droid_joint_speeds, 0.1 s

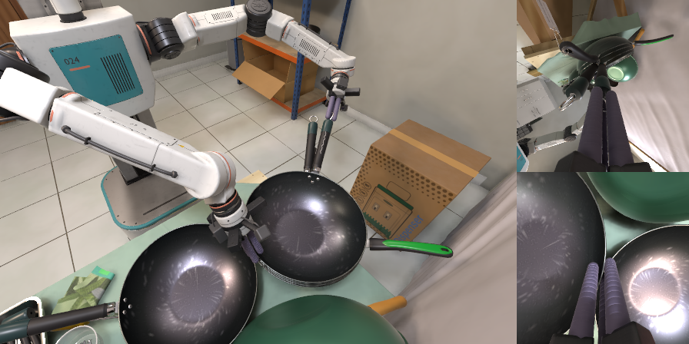R joints 109 -8 41 55 111 50 -20, 810 88 118, 41 12 -90, 79 -54 29, 13. L joints 130 82 27 68 22 -83 -95, 612 565 202, 52 -78 -35, 86 46 24, 9. Torso joints 469. Camera 1013 -45 668, -55 40 -73, 61 80 -1

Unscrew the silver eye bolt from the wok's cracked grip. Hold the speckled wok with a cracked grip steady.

[0.00, 0.00, 0.00, 0.00, 0.00, 0.00, 0.00, 1.00, 0.21, -0.02, -0.25, 0.04, 0.02, 0.04, 1.55, 0.99, 0.000]
